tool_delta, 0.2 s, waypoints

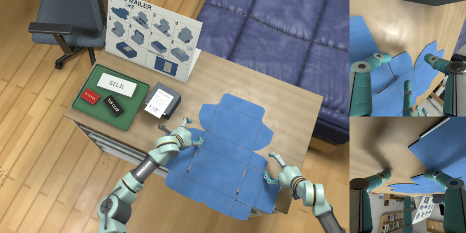R 407 1283 246, -27 77 58, -95 -31 -3, 78, tips 0 -47 147, 40 24 147, -41 23 146. L 63 1273 382, 39 79 47, -3 -50 86, 77, tips 0 47 147, 41 -23 147, -40 -23 147. Base. Camera 2052, 0 94 34, 100 0 0

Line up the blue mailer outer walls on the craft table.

R498496499500501500502t500499500i503500500m500500501 L501504501500500500503t500500500i502495500m500500500 B500500500
